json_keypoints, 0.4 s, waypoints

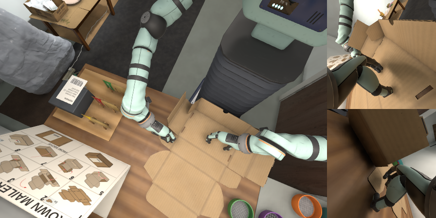R 549 -142 4, 21 22 -95, -10 97 21, 29, tips 13 10 91, 13 68 91, 5 36 62. L 449 49 14, 23 0 -97, -9 100 -2, 51, tips 10 -8 104, 16 -71 105, 4 -71 105. Base. Camera 633 -72 662, -27 -20 -94, -56 83 -2
{"right": {"points": [523.4, -168.3, 118.1, 551.0, -165.5, -1.3, 546.0, -117.7, 8.8], "thumb": [13.1, 10.5, 90.5], "index": [12.9, 68.1, 91.1], "middle": [5.4, 36.2, 62.1]}, "left": {"points": [421.4, 48.9, 131.2, 446.2, 84.3, 13.7, 452.3, 13.5, 15.2], "thumb": [10.3, -7.6, 103.6], "index": [15.8, -71.5, 104.6], "middle": [3.6, -71.2, 105.2]}, "base": [0.0, 0.0, 0.000]}

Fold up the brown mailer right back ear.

{"right": {"points": [524.9, -155.0, 115.6, 552.4, -152.9, -3.7, 547.5, -104.8, 6.2], "thumb": [13.1, 10.3, 90.5], "index": [12.4, 68.3, 91.1], "middle": [5.4, 36.2, 62.2]}, "left": {"points": [422.8, 49.3, 116.0, 446.9, 86.8, -0.8, 453.1, 17.1, -0.9], "thumb": [12.9, -8.6, 104.5], "index": [17.6, -71.1, 105.4], "middle": [3.6, -70.5, 105.3]}, "base": [0.0, -0.1, 0.000]}
